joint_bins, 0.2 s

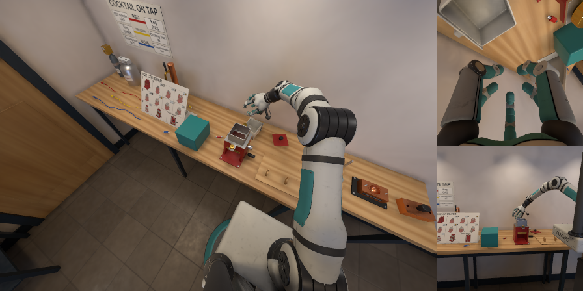R joints -22 52 66 43 48 -93, 718 405 204, 11 60 -80, -3 80 60, 50, tips 0 -33 147, 31 -10 146, 19 26 147, -19 27 147, -31 -10 147. Torso joints 706. Base. Camera 5 224 839, 48 27 -83, 50 -87 0

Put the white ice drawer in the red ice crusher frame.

128 134 118 111 131 92 80 128 128 128 128 128 128 128 128 128 128 128 128 128 128 128 128 128 128 128
